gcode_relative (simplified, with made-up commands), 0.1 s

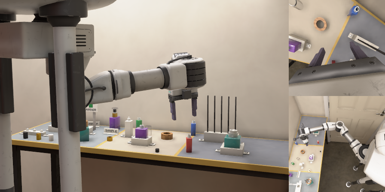R 862 82 115, 14 1 -99, 88 -46 12, 80. Base. Camera -406 -859 422, 73 67 -14, 68 -74 0

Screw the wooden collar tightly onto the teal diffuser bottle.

G91 G1 X-0.2 Y21.8 Z-5.6 A-0.6 B1.9 C2.8 S80.4
